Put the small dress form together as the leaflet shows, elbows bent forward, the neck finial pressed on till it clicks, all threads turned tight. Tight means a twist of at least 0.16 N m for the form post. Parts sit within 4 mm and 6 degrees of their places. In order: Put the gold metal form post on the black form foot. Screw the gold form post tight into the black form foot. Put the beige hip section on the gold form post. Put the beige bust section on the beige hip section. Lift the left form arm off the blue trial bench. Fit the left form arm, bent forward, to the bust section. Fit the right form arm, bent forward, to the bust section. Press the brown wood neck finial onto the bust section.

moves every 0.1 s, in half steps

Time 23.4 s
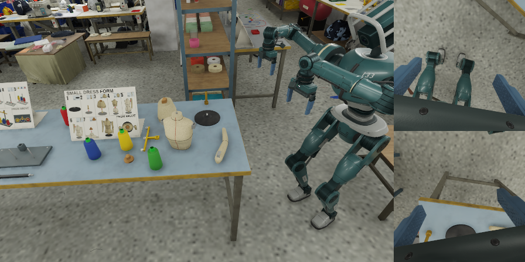C539 R591657575500600500541500409110e641618630 L605655472499600500459500591110e652611415

hold
R500496500 L500496500
R500484500e500484500 L500484500e500484500
R500468500e500466500 L500468500e500466500
R500456500e500458500 L500456500e500456500
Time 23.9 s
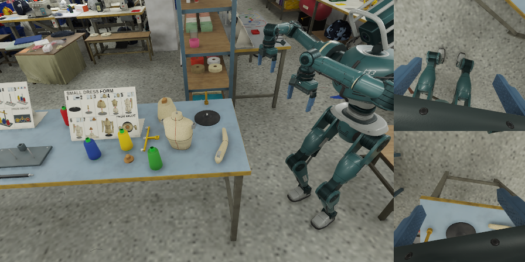C539 R591652575500600500541500409110e641615630 L605650472499600500459500591110e652607415

R500448500e499456498 L500448500e501454502
R500454500e499458498 L500452500e501458502
R500462500e500462500 L500462500e500462500
R500464500e500464500 L500466500e499464498
R500462500e500462500 L500462500e500462500
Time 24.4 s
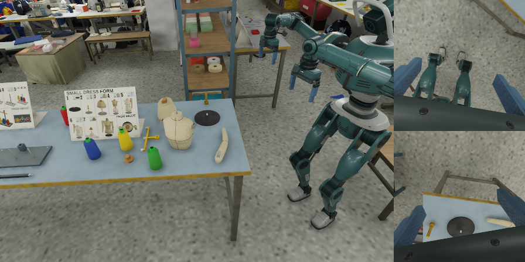C539 R591640575500600500541500409110e640603629 L605638472500600500459500591110e652595415

R500462500e500462500 L500460500e500462500
R500462500e500462500 L500462500e500462500
R500464500e500462500 L500466500e500462500
R500472500e501464502 L500474500e499466498
R500486500e501478502 L500486500e499480498
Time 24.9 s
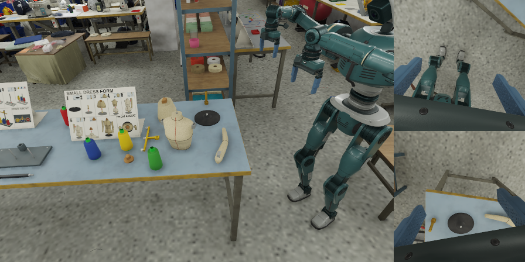C539 R591631575500600500541500409110e641593630 L605629472499600500459500591110e652585415

hold
hold
hold
hold
R500506513497500500500
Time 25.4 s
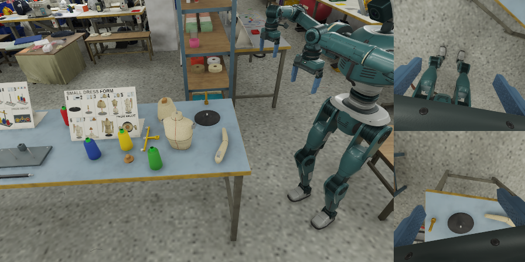C539 R591631575500600500541500409110e641592630 L605629472500600500459500591110e652584415

R500512531494498500500e539484509
R499522555492498499500e569460510
R502532571486498499500
R500524547484496500500
R496512511486496499500e514514507
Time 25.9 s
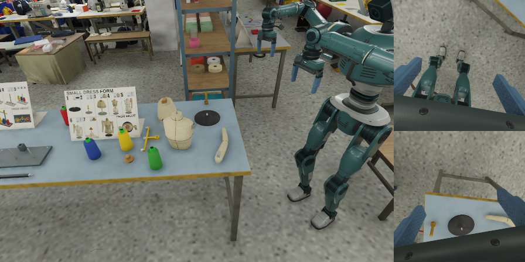C539 R591637588501599488543489411110e656586632 L605629472499600500459500591110e652584415

R496510493487496497500e496538511
R495510491487496500500e492554512
R496508493487496500500e489564512
R498508491486496499500e486568509
R495504475489494499500e473562502
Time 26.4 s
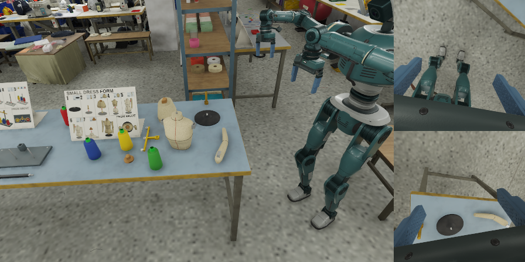C539 R590639585502597476547477414110e654601635 L605629472499600500459500591110e652584415

R496494436487492500500e458538494
R500486403488492502500e448518488
R509484393494490502500
R523482400503488503500
R548484418518486503500
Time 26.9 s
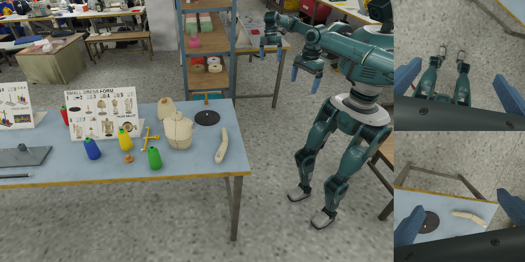C539 R593635560503596473555476420110e638607631 L605629472500600500459500591110e652584415

R565480435531486506500
R560470441535486507500
R545466444532490507500e392488418
R525472455521494503500e421480431
R511482473510496499500e458480457
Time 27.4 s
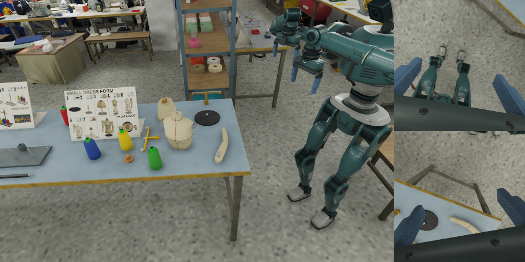C539 R606628545499600499564500423110e613606614 L605629472500600500459500591110e652584415

R504492489
hold
R500500500500500500500
hold
hold
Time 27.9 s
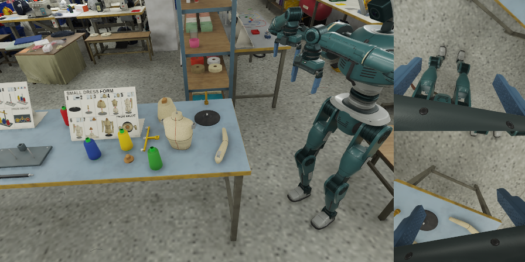C539 R606627544500600500564500423110e611604612 L605629472500600500459500591110e652584415

R500514500
R498532501499500498477 L500500500
R498558504
R498582507500500500460
R498594510500500500460
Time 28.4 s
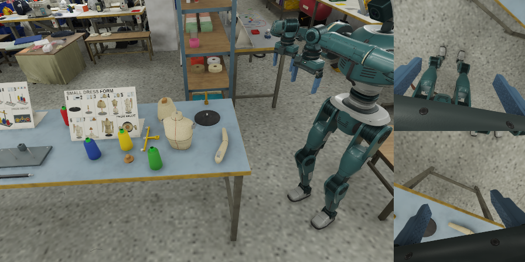C539 R605643545500600500564500423087e615608616 L605629472499600500459500591110e652584414

R496596511500500500460
R495592509500500500462
R493586511
R493564511
R495538509
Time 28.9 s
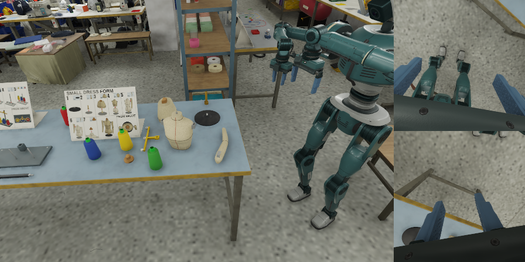C539 R604665548501600500564500423044e621613621 L605629472499600500459500591110e652584414

R497516505
hold
hold
B501500500
B507498497
R500500500 B518494491
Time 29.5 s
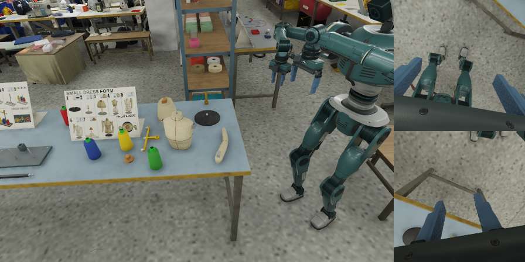C539 R603666549500600500564500423044e621613622 L603628473499600500460500592110e651584414

B531490484
B542486479
B551483476
B556481473
B557480472
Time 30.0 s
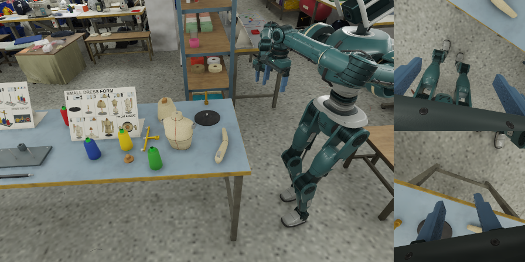C539 R581666555500600500557500418044e605613626 L576629479499600500467500594110e618584417

B555481472
B551483475
B544485478
B534488483
B523493488
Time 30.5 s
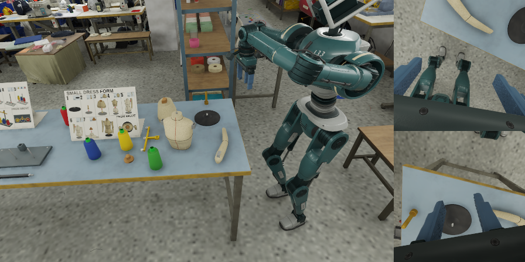C539 R556666565501600500549500413044e588613633 L543629490500600500476500597110e581584424

B510497495
hold
B500500500
hold
B503499498
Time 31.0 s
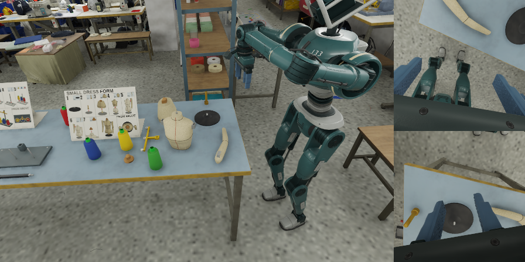C539 R555666565500600500549500413044e587613634 L542629490500600500477500597110e578584424

B505498498
B506498498
B506498497
B506498497
B506498497
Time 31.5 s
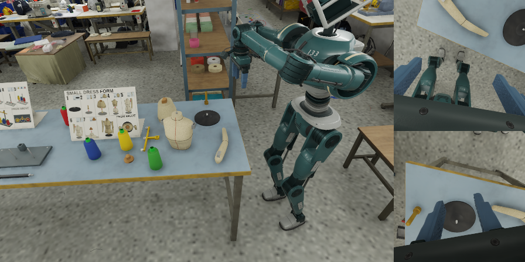C539 R552666567500600500548500412044e585613635 L538629492499600500478500598110e574584425

B507498497
B508498496
B509497496
B509497495
B509497495
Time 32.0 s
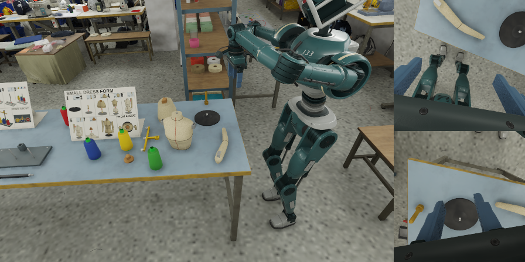C539 R549666568500600500546500411044e582613636 L534629493500600500479500598110e568584427

B509497495
B510497496
B510497495
B510497495
B510497495
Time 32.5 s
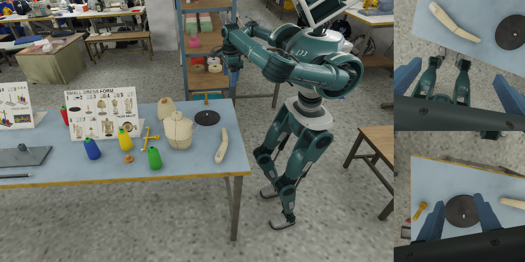C539 R544666570500600500545500411044e579613638 L528629496500600500481500598110e560584429

B510497495
B510497495
B510497496
B509497496
B509497495
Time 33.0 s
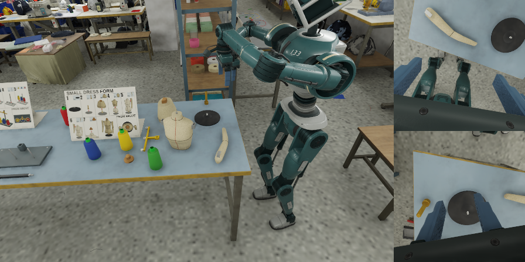C539 R540666573500600500543500410044e575613639 L522629498500600500483500599110e553584431

B508497495
B508497496
B507498497
B507498497
B506498497
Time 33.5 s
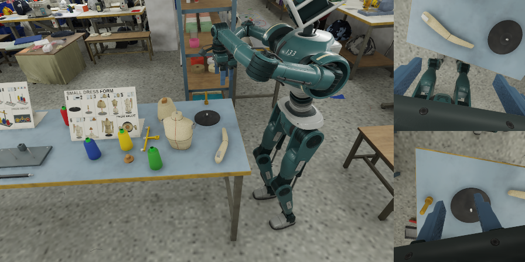C539 R536666575500600500542500409044e573613641 L517629501500600500485500599110e548584433

B505498497
B505499498
B504499498
B503499499
hold
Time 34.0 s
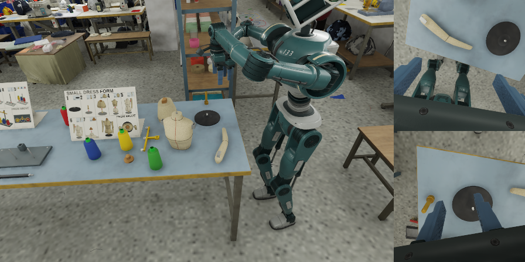C539 R534666576500600500541500409044e571613641 L514629502500600500485500599110e544584434

B501500499
hold
hold
hold
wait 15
R491508508500506500500
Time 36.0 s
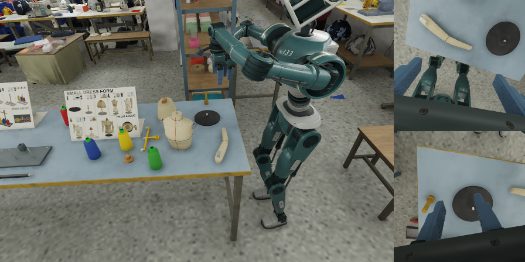C539 R534666576500600500541500409044e571613641 L514629502500600500486500599110e544584434

R477518516500512500500
R458530530500518500500
R441542542500526500500
R433548548500530500500
R430550551498530501500
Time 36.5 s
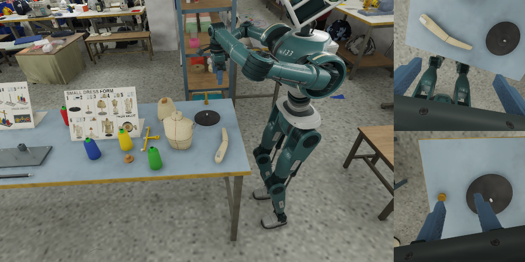C539 R521675585501600500522500402044e571615641 L514629502499600500486500599110e544584434

R429552552500530503500
R429552552501532502500
R431550548501532502500
R437546543501528502500
R462540527498516501500
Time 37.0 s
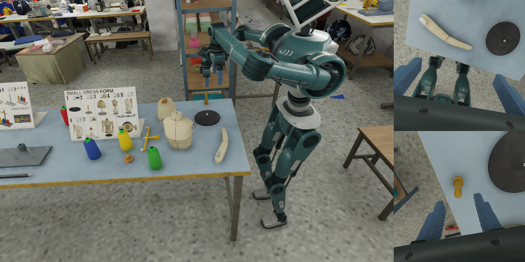C539 R503690599501600500493500400044e565620638 L514629502499600500486500599110e544584434

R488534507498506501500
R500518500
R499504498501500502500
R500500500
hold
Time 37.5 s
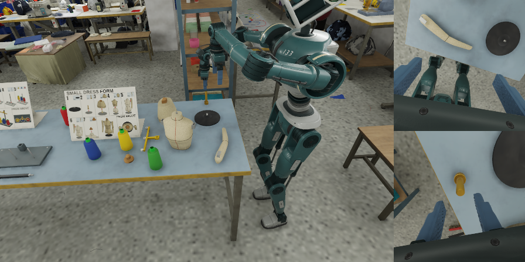C539 R501694600500600500490500400044e565621638 L514629502499600500486500599110e544584434

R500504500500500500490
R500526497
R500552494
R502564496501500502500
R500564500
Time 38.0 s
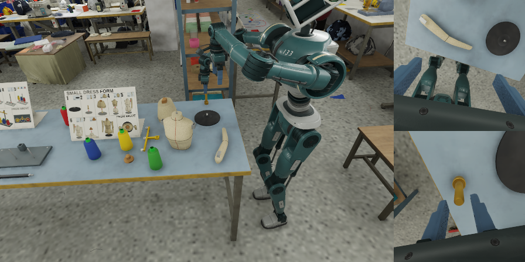C539 R502702599500600500490500400034e563624636 L514629502500600500486500599110e544584434

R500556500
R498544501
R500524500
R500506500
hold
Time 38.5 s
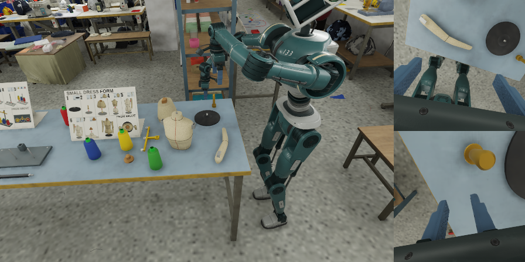C539 R502714599500600501490501400034e561628635 L514629502500600500486500599110e544584434

hold
hold
R500486500
R502468499500500500503
R503444497500498500500
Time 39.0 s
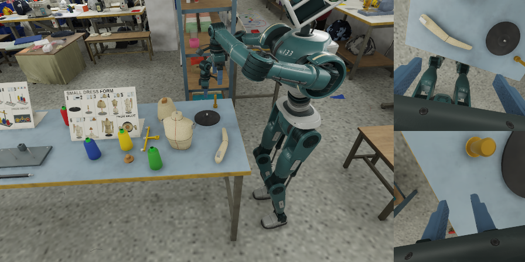C539 R502709599499600501491501400037e562627635 L514629502500600500486500599110e544584434

R508426494500492500507
R532434473499468498500
R558450454499444498500
R568460448500436500500
R561468451500440500500
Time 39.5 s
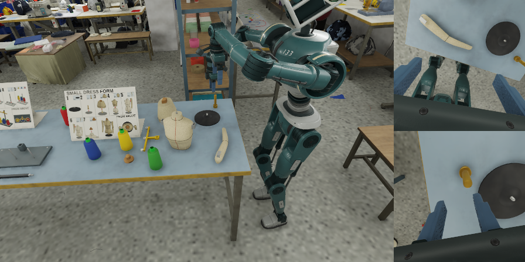C539 R514693589499600500531500405042e568620639 L514629502500600500486500599110e544584434

R535494470500464497500
R511518491500488497503
R502520499
hold
hold
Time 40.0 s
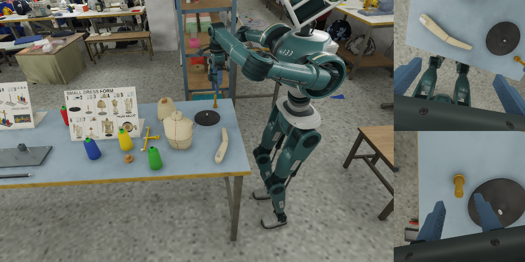C539 R517695587500600500541500409045e568621639 L514629502500600500486500599110e544584434

hold
hold
hold
R498526501500500500489e493498498
R498552501e489510493
R497562500e491522492
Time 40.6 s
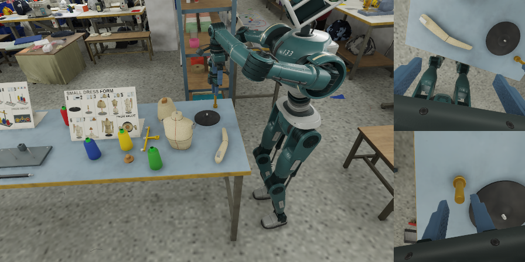C539 R517702587500600500541500409034e567622639 L514629502500600500486500599110e544584434

R500564500e489522491
R498554501
R500542500
R500522500
hold
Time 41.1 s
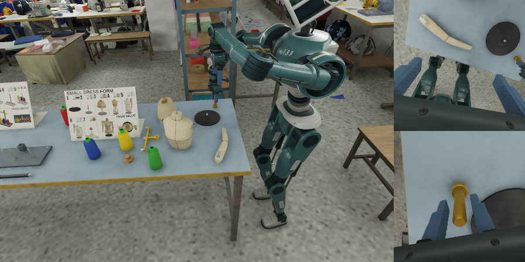C539 R517713587500600500542500409034e564626636 L514629502499600500486500599110e544584434

hold
R500500500501500502466
hold
hold
hold
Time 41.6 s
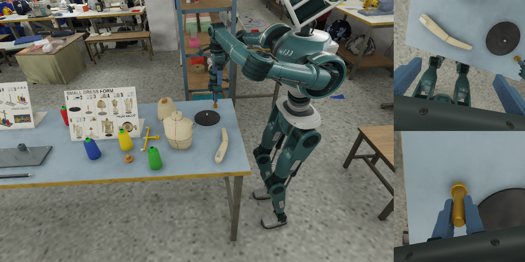C539 R517713587500600501542501409016e564626636 L514629502500600500486500599110e544584434

hold
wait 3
R501486502
R504468499
R518450490500502500500
R532442486
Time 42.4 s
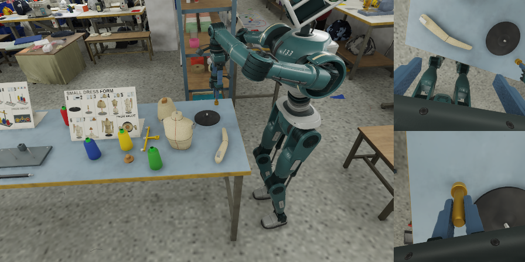C539 R519707586500600501541501409015e566624638 L514629502500600500486500599110e544584434

R536456490500502500500
R533476499
R517490501
hold
R500500500
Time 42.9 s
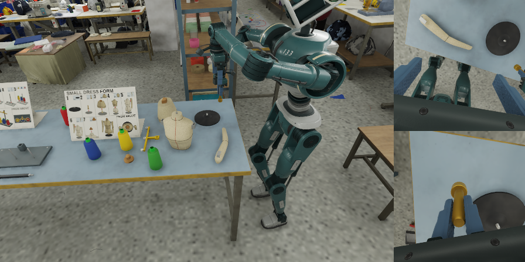C539 R525701585500600501540501408015e570620640 L514629502500600500486500599110e544584434

hold
hold
B498497507
B496493518
B493487531
B490482542
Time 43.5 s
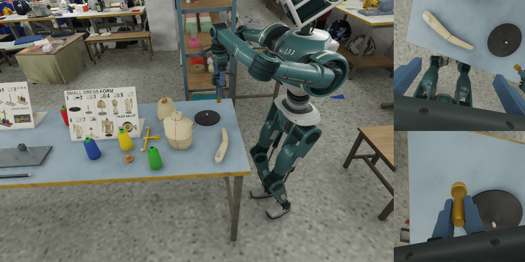C539 R522701583500600501546501411015e565621641 L517629499500600500479500598110e550584433

B487478552
B486475560
B485472567
B484469572
B483468575
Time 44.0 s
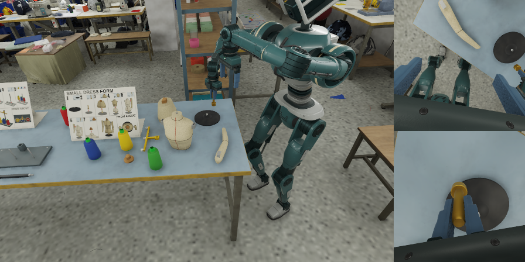C539 R513701573500600501567501426015e541621640 L529629491499600500455500589110e576584435

B484469574
B484470572
B485471568
B486474562
B488478553
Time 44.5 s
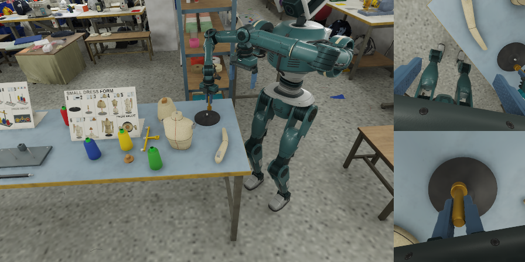C539 R506701561499600500584501446015e515621633 L543629486499600500433500575110e603584444

B490482543
B493487532
B495492520
hold
hold
